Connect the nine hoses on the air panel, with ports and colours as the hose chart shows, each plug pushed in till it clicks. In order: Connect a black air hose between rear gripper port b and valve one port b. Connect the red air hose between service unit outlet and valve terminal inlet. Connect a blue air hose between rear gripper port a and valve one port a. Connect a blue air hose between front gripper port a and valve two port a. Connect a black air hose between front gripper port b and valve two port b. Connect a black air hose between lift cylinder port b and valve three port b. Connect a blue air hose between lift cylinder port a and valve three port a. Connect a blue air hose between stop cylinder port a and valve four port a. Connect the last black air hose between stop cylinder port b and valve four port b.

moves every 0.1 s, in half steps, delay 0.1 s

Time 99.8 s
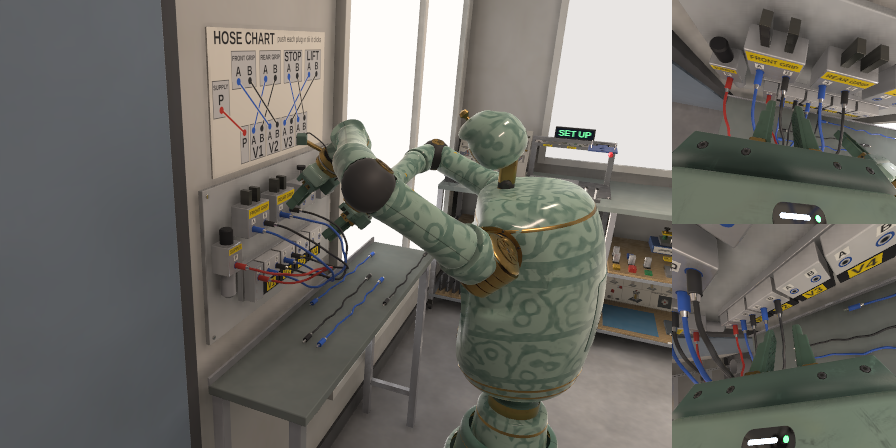C520 R498642599426566492536550579024e581594662 L478606557441576528542500591024e516570471

B497486500
B496476500
B494467500
B493459501
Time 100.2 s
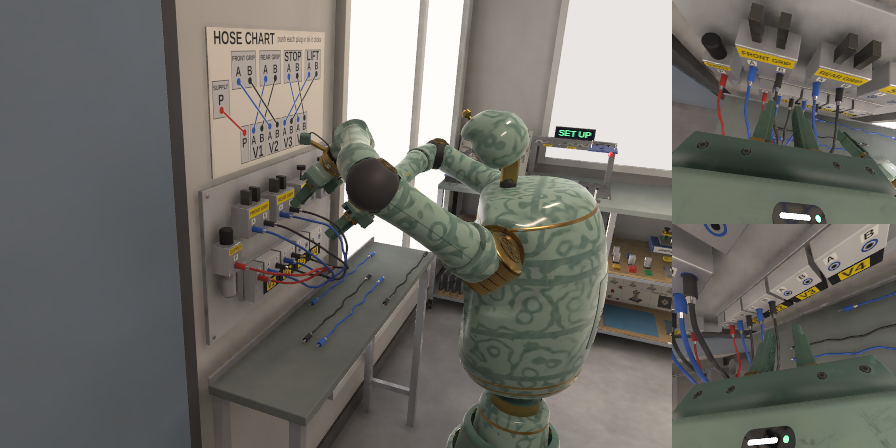C520 R501642604426567492536550579024e584594666 L481606562441576528542500591024e519570475

B492453501
L504498502 B491450501
B491449501
B491449500
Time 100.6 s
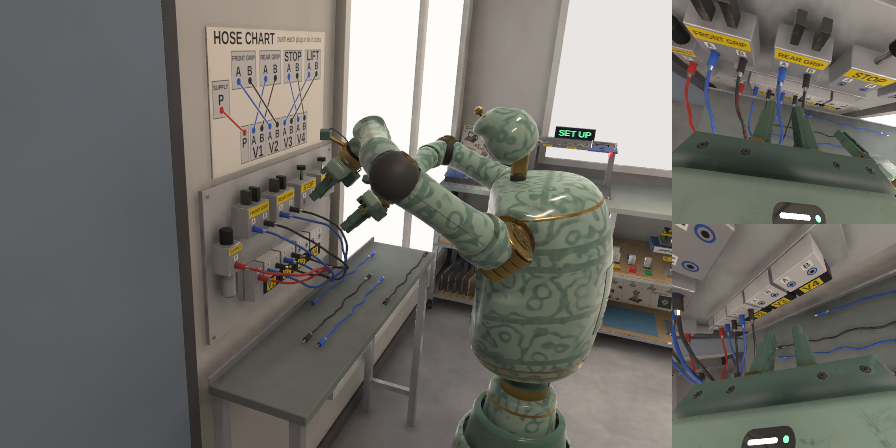C520 R512642620426567492536550579024e595594682 L492606578441576527542500591024e530570491

B492453500
B493457501
B494464500
B495473500
